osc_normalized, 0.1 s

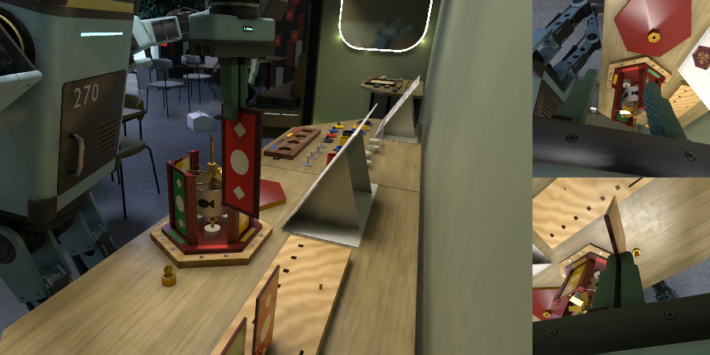R 443 -280 358, 1 -3 -100, -58 -82 1, 3. L 357 353 320, -13 -40 -91, 95 -32 1, 50. Base. Camera 533 -796 468, -7 93 -37, 99 9 4

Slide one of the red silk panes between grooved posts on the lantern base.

[-0.066, 0.162, -0.003, -0.006, 0.006, 0.190, 1.00, 0.000, 0.000, 0.000, 0.000, 0.000, 0.000, 0.08, 0.000, 0.000, 0.000]
